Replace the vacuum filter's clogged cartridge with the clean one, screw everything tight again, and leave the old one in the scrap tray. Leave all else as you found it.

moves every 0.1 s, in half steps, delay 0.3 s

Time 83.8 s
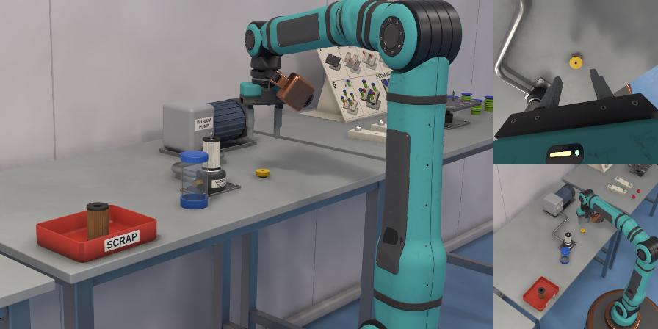C515 R512611728500600500597500524053

hold
R500498498
hold
hold
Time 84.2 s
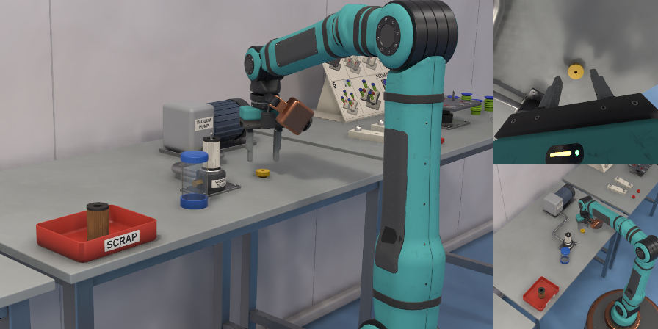C515 R512620728500600500597500524053

hold
R502518498
R502538498
R502548498
R502542498
R502526498
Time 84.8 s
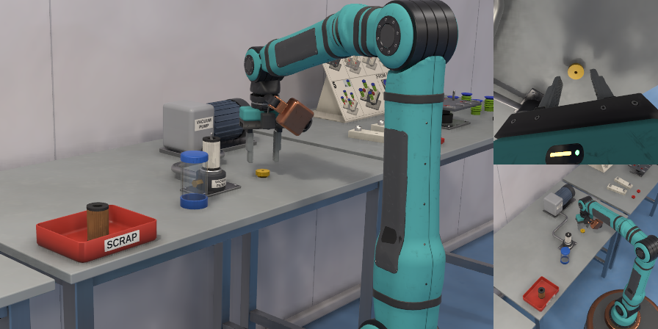C515 R512622728500600500597500524053

hold
hold
hold
hold
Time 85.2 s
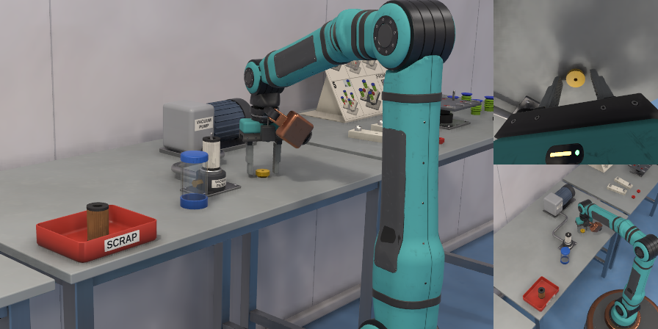C515 R512629728500600500597500524053

R500496498500500500472
hold
hold
R502498500
hold
